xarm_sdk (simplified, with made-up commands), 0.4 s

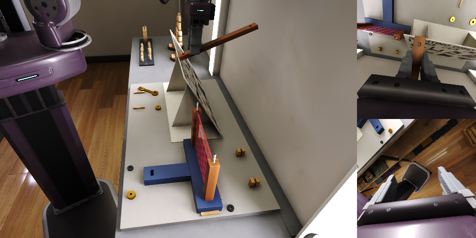R 319 -145 319, 16 40 -90, 67 -72 -20, 94. L 245 495 351, 4 -5 -100, -91 40 -6, 23. Base. Camera 749 143 602, -66 39 -64, 51 86 1
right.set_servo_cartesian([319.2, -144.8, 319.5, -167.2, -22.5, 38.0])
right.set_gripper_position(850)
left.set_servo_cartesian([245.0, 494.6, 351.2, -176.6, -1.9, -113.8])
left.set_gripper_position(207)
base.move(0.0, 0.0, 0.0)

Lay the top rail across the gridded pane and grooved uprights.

right.set_servo_cartesian([319.3, -144.8, 319.4, -167.1, -22.5, 38.0])
left.set_servo_cartesian([329.5, 455.3, 309.6, -170.9, -11.2, -70.0])
left.set_gripper_position(109)
